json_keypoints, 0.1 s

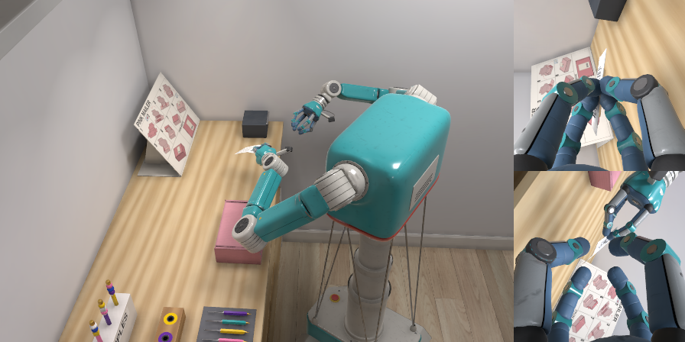R 438 -127 1055, 14 90 -41, 61 25 75, 27, tips 0 -21 123, 20 0 123, 0 20 123, -20 0 123. L 507 26 1016, 76 -56 -32, -64 -56 -53, 2, tips 0 9 122, 4 0 123, 0 -7 123, -6 0 123. Base. Camera -475 1218 2196, 50 -59 -64, -79 -61 -5
{"right": {"points": [421.3, -235.4, 1104.6, 424.0, -133.2, 1037.5, 452.8, -121.5, 1073.2], "thumb": [0.0, -20.5, 123.4], "index": [20.3, 0.0, 123.1], "middle": [0.0, 20.2, 123.0], "ring": [-20.3, 0.0, 123.1]}, "left": {"points": [415.9, 93.9, 1054.0, 500.3, 20.0, 1010.1, 514.4, 32.5, 1021.8], "thumb": [0.0, 8.7, 121.6], "index": [3.9, 0.0, 122.5], "middle": [0.0, -6.8, 122.7], "ring": [-5.9, 0.0, 122.9]}, "base": [0.0, 0.0, 0.000]}

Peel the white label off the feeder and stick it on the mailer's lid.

{"right": {"points": [420.6, -236.1, 1104.9, 423.2, -133.9, 1037.7, 452.1, -122.1, 1073.5], "thumb": [0.0, -20.8, 123.6], "index": [20.3, 0.0, 123.4], "middle": [0.0, 20.5, 123.1], "ring": [-20.6, 0.0, 123.2]}, "left": {"points": [415.1, 93.2, 1054.4, 500.2, 19.9, 1011.2, 512.9, 31.1, 1021.8], "thumb": [0.0, 0.6, 117.3], "index": [-20.1, -3.0, 103.5], "middle": [0.0, 14.4, 107.7], "ring": [18.1, -3.0, 104.9]}, "base": [13.1, -2.6, 0.097]}
